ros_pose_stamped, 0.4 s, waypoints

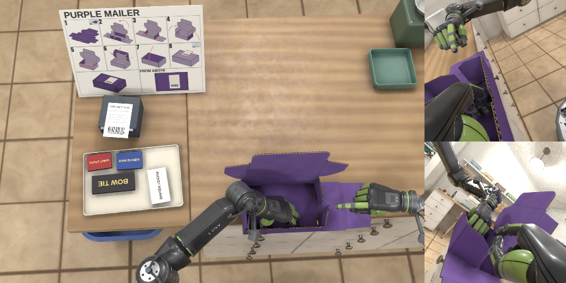R 452 -166 953, 11 68 -72, 13 71 69, 0, tips 33 78 94, 29 110 122, 5 40 64, -10 38 59, -22 37 54. L 416 51 919, -21 -5 -98, -5 100 -4, 56, tips 16 -13 124, 21 -83 126, 4 -84 125, -13 -86 122, -28 -88 109. Base. Camera 157 265 2286, 37 -3 -93, -7 -100 0
right_pose: {position: {x: 0.4519, y: -0.1659, z: 0.9533}, orientation: {x: 0.080, y: 0.925, z: 0.371, w: 0.028}}
right_gripper: {position: 0.0000}
right_thumb: {thumb_x: 0.0331, thumb_y: 0.0782, thumb_z: 0.0945}
right_index: {index_x: 0.0291, index_y: 0.1100, index_z: 0.1217}
right_middle: {middle_x: 0.0051, middle_y: 0.0404, middle_z: 0.0637}
right_ring: {ring_x: -0.0097, ring_y: 0.0379, ring_z: 0.0587}
right_little: {little_x: -0.0219, little_y: 0.0374, little_z: 0.0544}
left_pose: {position: {x: 0.4160, y: 0.0511, z: 0.9188}, orientation: {x: 0.023, y: -0.994, z: 0.021, w: 0.104}}
left_gripper: {position: 0.0558}
left_thumb: {thumb_x: 0.0157, thumb_y: -0.0129, thumb_z: 0.1243}
left_index: {index_x: 0.0211, index_y: -0.0834, index_z: 0.1257}
left_middle: {middle_x: 0.0037, middle_y: -0.0841, middle_z: 0.1248}
left_ring: {ring_x: -0.0129, ring_y: -0.0861, ring_z: 0.1216}
left_little: {little_x: -0.0276, little_y: -0.0881, little_z: 0.1090}
base: {forward: 0.0000, left: 0.0000, turn_left: 0.000}

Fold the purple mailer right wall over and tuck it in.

right_pose: {position: {x: 0.4521, y: -0.1658, z: 0.9532}, orientation: {x: 0.080, y: 0.925, z: 0.371, w: 0.028}}
right_thumb: {thumb_x: 0.0334, thumb_y: 0.0780, thumb_z: 0.0951}
right_index: {index_x: 0.0292, index_y: 0.1099, index_z: 0.1218}
right_middle: {middle_x: 0.0051, middle_y: 0.0397, middle_z: 0.0641}
right_ring: {ring_x: -0.0098, ring_y: 0.0376, ring_z: 0.0582}
right_little: {little_x: -0.0220, little_y: 0.0377, little_z: 0.0540}
left_pose: {position: {x: 0.4598, y: 0.0744, z: 0.9155}, orientation: {x: 0.022, y: -0.999, z: 0.018, w: 0.045}}
left_gripper: {position: 0.0635}
left_thumb: {thumb_x: 0.0144, thumb_y: -0.0072, thumb_z: 0.1243}
left_index: {index_x: 0.0213, index_y: -0.0856, index_z: 0.1257}
left_middle: {middle_x: 0.0037, middle_y: -0.0857, middle_z: 0.1258}
